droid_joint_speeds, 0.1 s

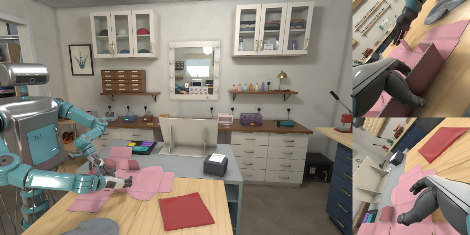R joints 65 32 -72 53 139 -40 23, 630 -120 91, -10 98 -15, 88 2 -47, 72, tips 15 3 124, 21 90 126, 4 90 126. L joints 66 13 -88 100 25 -79 75, 458 -39 17, 2 0 -100, -97 26 -2, 77, tips 15 -1 124, 21 -92 125, 4 -92 125. Torso joints 347. Base. Camera 1005 -979 585, -12 97 -22, 99 12 -1

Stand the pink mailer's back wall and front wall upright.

[-0.08, -0.08, 0.08, -0.15, 0.01, -0.05, -0.14, 0.25, 0.000, 0.000, 0.000, 0.000, 0.000, 0.000, 0.000, 0.000, 0.000, 0.00, 0.01, 0.00, 0.00, 0.00, 0.01, 0.00, 0.13, 0.000, 0.000, 0.000, 0.000, 0.000, 0.000, 0.000, 0.000, 0.000, 0.000, 0.000, 0.000, 0.00]
